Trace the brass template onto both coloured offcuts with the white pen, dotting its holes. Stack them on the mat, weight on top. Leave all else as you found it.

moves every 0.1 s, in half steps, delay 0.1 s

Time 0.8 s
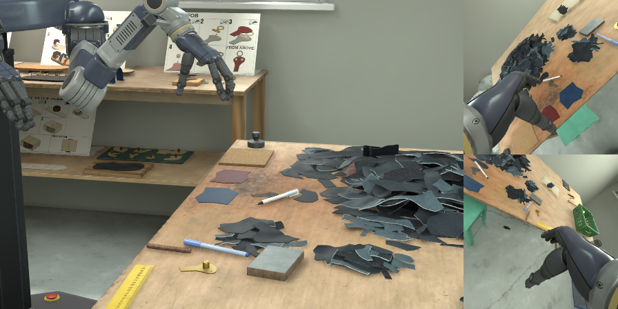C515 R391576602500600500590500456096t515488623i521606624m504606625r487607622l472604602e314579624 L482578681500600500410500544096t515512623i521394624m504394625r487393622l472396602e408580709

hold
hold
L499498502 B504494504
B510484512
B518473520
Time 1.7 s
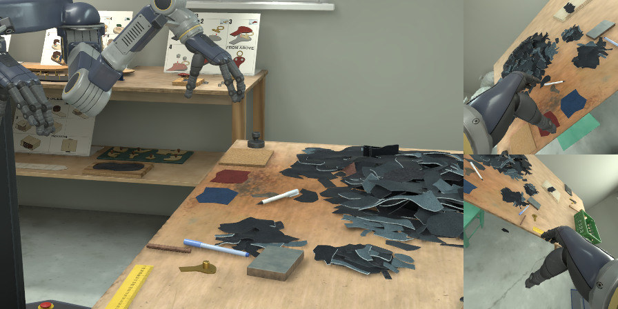C515 R405576587500600500593500463096t515488623i521606624m504606625r487607622l472604602e326579602 L490577672500600500407500537096t515512623i521394624m504394625r487393622l472396602e414580695

B534450538
B532453536
B529458532
B524465525
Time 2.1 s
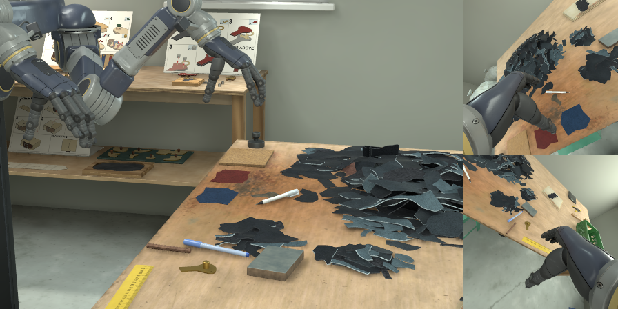C515 R430576565500600500597500475096t515488623i521606624m504606625r487607622l472604602e351578568 L502577660500600501403500525096t515512623i521394624m504394625r487393622l472396602e425580672

B517475519
B510485511
hold
hold
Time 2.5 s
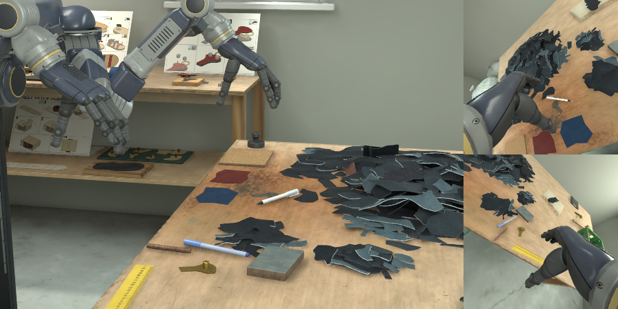C515 R440576557500600500598500480096t515488623i521606624m504606625r487607622l472604602e359578559 L508578656500600501402499520096t515512623i521394624m504394625r487393622l472396602e429580665

hold
hold
hold
hold
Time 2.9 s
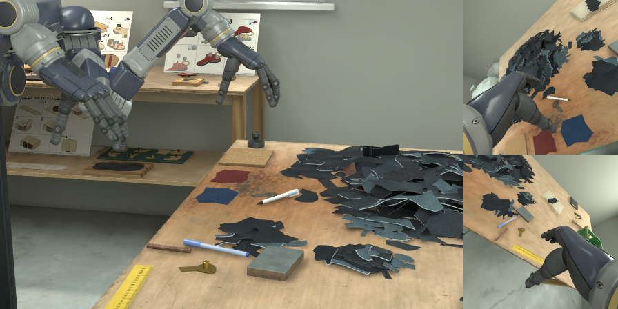C515 R439576558500600500598500480096t515488623i521606624m504606625r487607622l472604602e359578559 L507577657500600500402500520096t515512623i521394624m504394625r487393622l472396602e429580666

hold
hold
hold
Ri498500500m500487500r500495501
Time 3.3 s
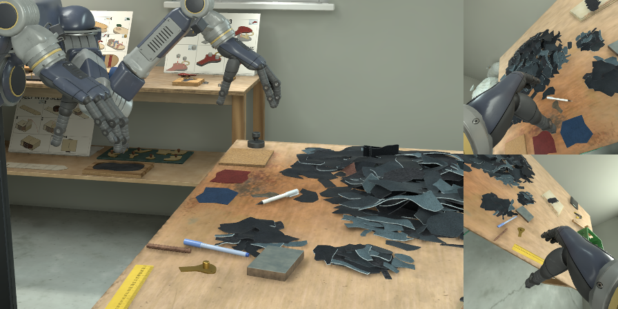C515 R439576558500600500598500480096t515488623i521606624m504606625r487607622l472604602e359578559 L508577656500600500402500520096t515512623i521394624m504394625r487393622l472396602e429580665

Ri496500500m500461491r500472499l501485506
Ri495500500m501443468r501440477l505454502
Rm502452453r502440452l507436478
Ri498500500m502475459r504464447l506451454
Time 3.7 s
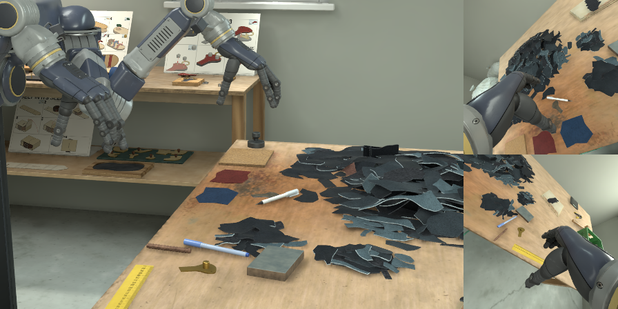C515 R440576558500600500598500480078t515488623i517605624m505557607r485561612l473574609e359578559 L508577656500600500402500520096t515512623i521394624m504394625r487393622l472396602e429580665

Rl504479458
Rm501499492r500500487l501499476
Rm500500498
Rr500500499 Lt502499500i500499499
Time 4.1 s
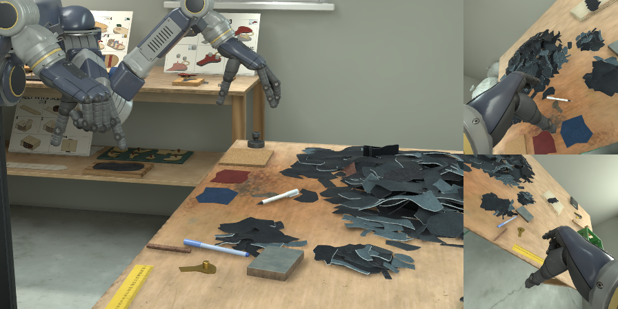C515 R440576558500600500598500480072t515488623i516605624m506543575r490540567l478538563e359578559 L508577656500600500402500520096t515512623i521394624m504394625r487393622l472396602e429580665

Rl501500498 Lt527482502i501494497m500494499r500498500
Lt554452492i503477488m500480496r499489496l498497498
Lt558424473i504470481m500466487r497475488l495493495
Lt527410455i504472479m500466484r496471483l491486488
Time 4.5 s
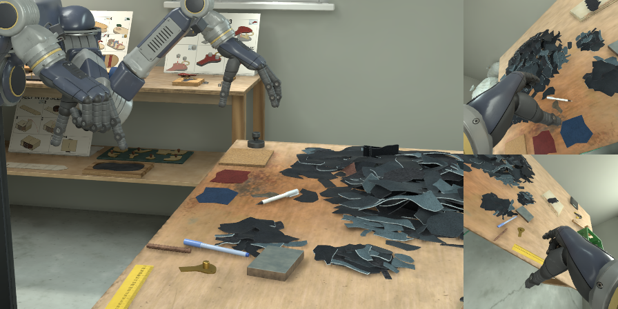C515 R440576558500600500598500480072t515488623i516605624m506543574r490540566l479539560e359578559 L508577656500600500402500520095t541496625i522387621m504387624r487390621l472395602e429580665

Lt491425457i503485486m500477485l490485486
Lm500488491r498489491l493487488
Lt484483490i501500499m501495495r499496496l496494493
Lt494497500i499513509m501504503r499500500
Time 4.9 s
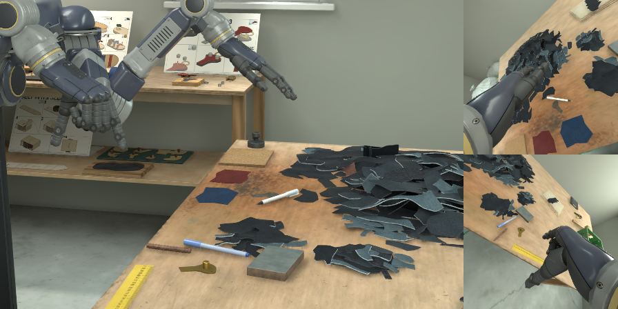C515 R440576558500600500598500480072t515488623i516605624m506543574r490540566l479539560e359578559 L508577656500600500402500520031t565402576i526360601m504352607r483361604l462382592e429580665

Lt501502502i498536513m501528513r501515509l500506504
Lt503504504i497548505m500550511r503539512l503522509
Lt505506504i498543496m500553500r503550506l506539505
Lt504504502i499524493m500536494r503545493l506542495
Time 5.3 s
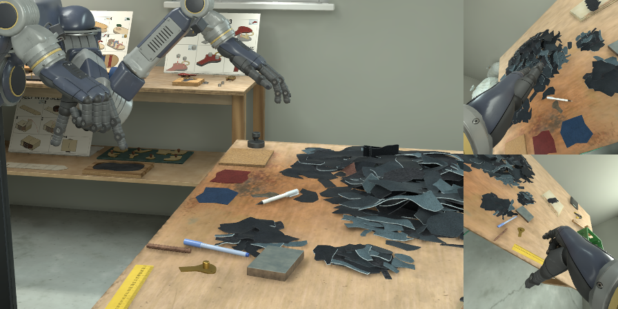C515 R440576558500600500598500480072t515488623i516605624m506543574r490540566l479539560e359578559 L508577656500600500402500520000t561400577i524394613m505377619r484376613l462388597e429580665

Lm500516495l504527491
Li500504498m500507497l501511494
Lt500501501l500503498
R502500507t500506502i499494502 L500500506496498499500i499515492m500517491r500514492l502512492
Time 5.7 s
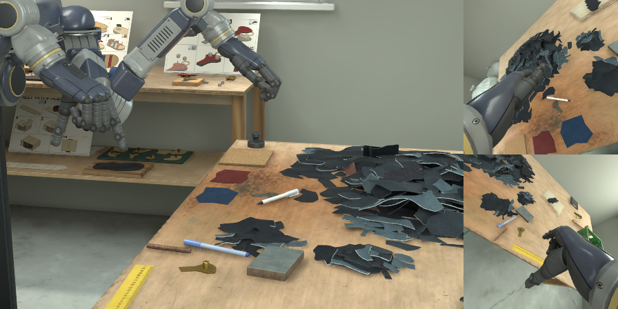C515 R440576558500600500598500480072t515488623i516605624m506543574r490540566l479539560e359578559 L508577656500600500402500520000t564404579i523418606m505414612r487421606l468430592e429580665

R513506519500504500500t500512501i499489501 L503502516491492495500m500515492
R525514533500506500500i500488501 L506504527482486490500i499513493m500514492r501513492l501510493
R539520548500508500500t500511499i500489497 L510508539471480484500i500503498m500503498r500503498l500502498
R549526562500512500500t500509495i500489489 L514510549464474480500t500499500i500503498m500503498r500503498l500502498
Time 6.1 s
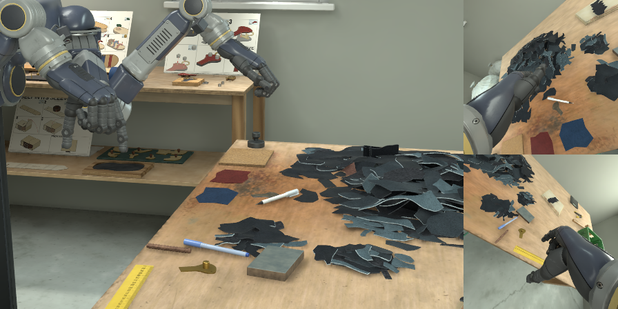C515 R443578563500600500597500477054t515499624i515593625m506543574r490540566l479539560e363579558 L509578660506599491401507513000t564404580i522433597m505431603r488435597l470442584e427585666

R559530572498514499500t500511489i501486482e548492488 L515512557459468476500t498499499i500503497m500504497r500503497l500502498
R563532577498514499500t500512484i501489486 L516514560456464475500t497498499i500504497r500504497
R564532580500516500500t501510486i502490492 L516514562456464475500t499500499i500504496m500505496r500504496l500502498
R564534580501516498500t501512492i501490499 L516516560456464475500t497498499i500504496m500504496r500504497l500502498
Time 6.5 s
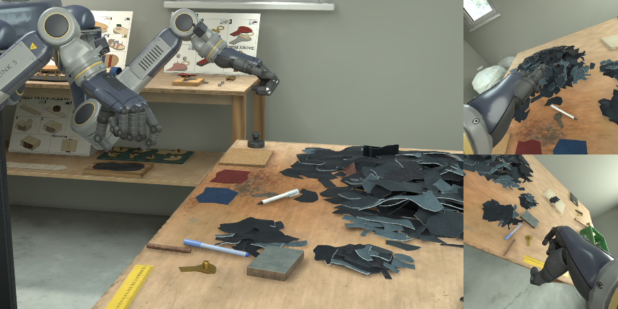C515 R455584576499600500595500468034t516512615i516578609m506543574r490540566l479539560e372577557 L513580669525591468403523488000t562403580i522436595m505434600r487438595l470444582e422594669

R564534580501516498500t501510497i501489500e591486498 L516516560456466475500t496498499i500503497e456558524
R562534579500516500500t501511499i500495500e597482505 L514516559456466473500t503501501i500499500m500500499r500501500l500501498e453554527
R563534577500516500500t500505500i500498499e603486515 L515516557456464473500i500499501m500499501
R565534578501514498500t500504498i501492496m500500498r500501498l500501499 L517516556454464474500
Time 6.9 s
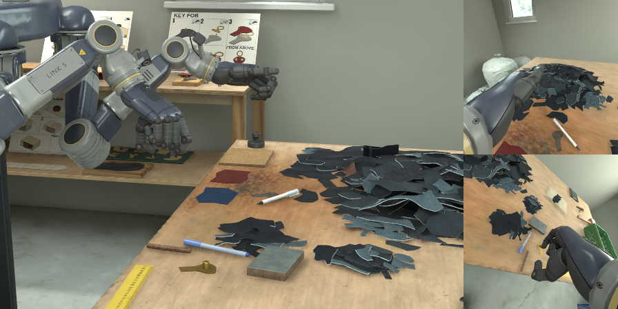C515 R469592593499600500590501457016t517524607i517567608m506543574r490540566l479539560e392574557 L517583681553570451417531455000t560402579i522440591m505438596r487442592l470446580e413607674

R564534580499514497500t500497500i500498500m500500499r500501500l500501500 L517518556454464474500t501501500
R564534580498516499500t501501500m500500501 L515518556456464475500t501501500
R564534580500516500500t500502499i500498500m500500501e600496554 L517516552456466475500t500501500
R564534580501516498500t501513496i502488495m500500498r500500497l500500498e592496560 L518516548457468476500
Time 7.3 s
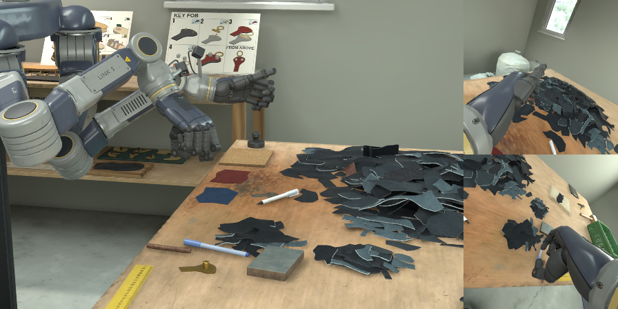C515 R483600610500600500585500447013t517526606i518564607m506543574r490541566l479540559e416573565 L522586693577539450439525425000t564404580i522439592m505437597r487442592l470446579e402614679

R563532577501516498500t500501500i500499500m500501500r500499500l500499500 L515514543463470477500
R563532577500514500500i499504502m500500501 L513512538468474481500
R561532577500514500500 L511510531471478484500
R556532573499514497500e559502576 L508508526477482488500
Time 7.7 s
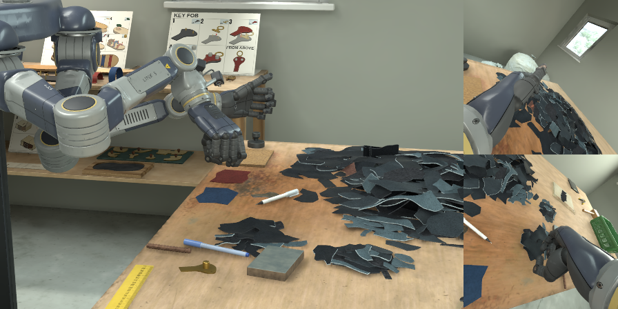C515 R498609630499600500577501436008t517530606i518563607m506544574r490540566l478539559e438574585 L526589704592510463462508408000t565405580i522439592m505437597r487442592l470446579e399603669

R550528565499512497500 L505504518484488491500
R545522555501510498500 L502502513490492492500
R536520545500508500500
R528516537500506500500 L499498504498498499500
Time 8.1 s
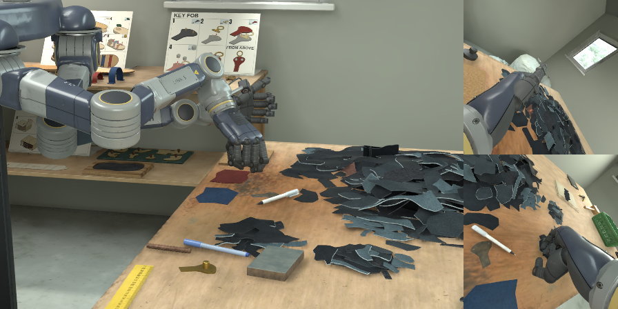C515 R508614642500600500572500430010t517529606i517565608m506543575r490540566l478539559e445574597 L528589707595500470470501405000t565405580i522439592m505437597r487442592l470446579e400597666

R520510528501504498500
R513506519501504498500
hold
hold
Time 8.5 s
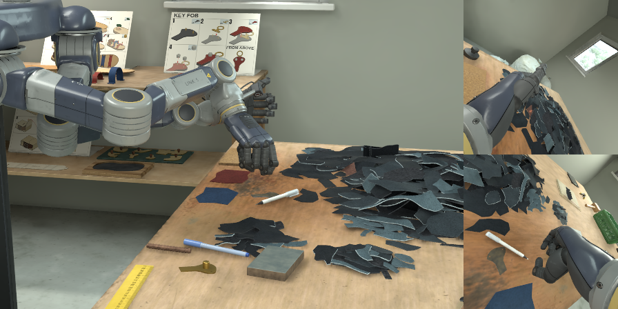C515 R513617648500600500568500427010t517529606i517565608m506543575r490540566l478539559e449575605 L528589708596500471471500404000t565405580i522439592m505437597r487442592l470446579e401596666

hold
hold
R499498502
hold
